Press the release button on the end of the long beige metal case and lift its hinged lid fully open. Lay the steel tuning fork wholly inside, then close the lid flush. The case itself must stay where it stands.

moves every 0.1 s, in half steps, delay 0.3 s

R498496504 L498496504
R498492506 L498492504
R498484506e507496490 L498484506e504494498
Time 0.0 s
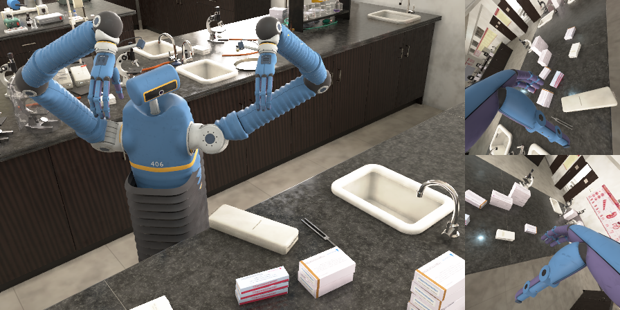C530 R402641576500600500486500401116t515473639i523611642m506611642r489611637e309646655 L517662623500600500514500599116t515527639i523389642m506389642r489389637e579684723

R498472508498500500500e507488486 L498472508e504482502
R498460508e507476488 L498462508498500500500e504470504
R498456508e511470489 L498456506e504462504
R498446506e514464493 L498448504e500452504
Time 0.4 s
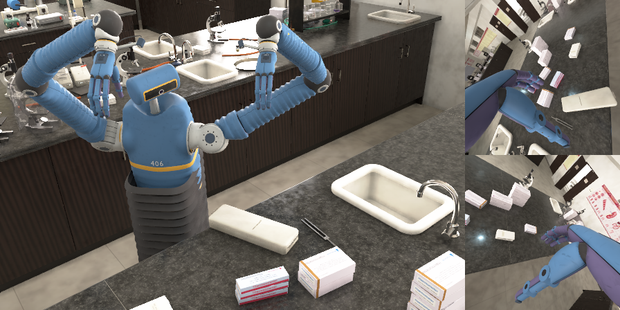C530 R402640577500600500486500401116t515473639i523611642m506611642r489611637e309645655 L517661623500600500514500599116t515527639i523389642m506389642r489389637e579683723

R498444502e516464493 L498444504e498448504
R498450502e514464495 L498450502e500454502
R498458502e510464495 L498454502e502458502
R498458502e508464497 L498456502e504460502
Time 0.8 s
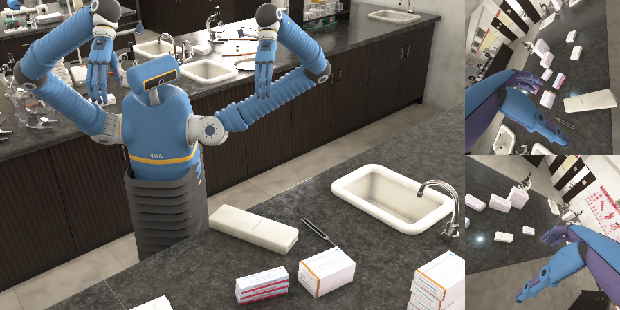C530 R402629578500600499486499401116t515473639i523611642m506611642r489611637e310639654 L517650624500600500514500599116t515527639i523389642m506389642r489389637e579673725

R498454502e510462497 L498454502e502458502
R498458504e508462497 L498456502e504460502
R496458504e508462497 L496456502e504460500
R496454502e510462497 L496454502e502458500
